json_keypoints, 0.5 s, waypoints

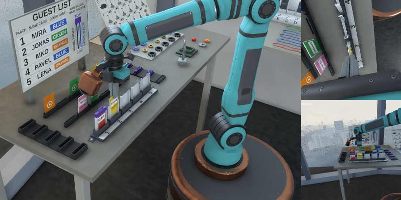R 457 350 908, 0 0 -100, -100 9 0, 1. Camera -102 1331 1666, 32 -76 -57, -91 -42 6
{"arm": {"points": [458.0, 350.2, 1028.2, 467.7, 349.0, 908.2, 447.1, 350.8, 908.3]}}

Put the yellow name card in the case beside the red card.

{"arm": {"points": [457.4, 349.8, 1003.0, 467.4, 348.5, 883.0, 447.1, 350.4, 883.0]}}
